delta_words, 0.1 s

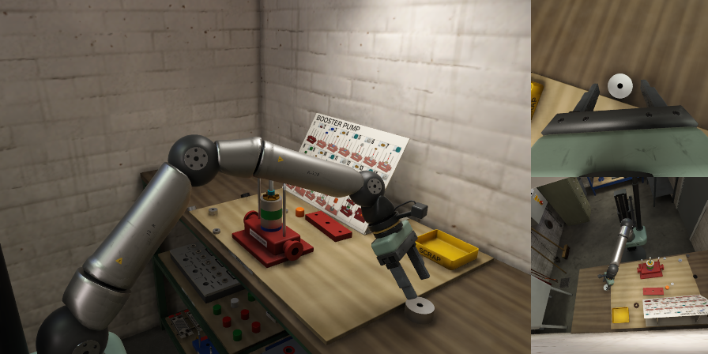R 312 520 743, 46 82 -34, -59 0 -81, 76. Base. Camera 597, 0 35 94, 100 1 0

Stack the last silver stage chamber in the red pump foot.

R right 7 down 4 near 4 cw 2 B500500500
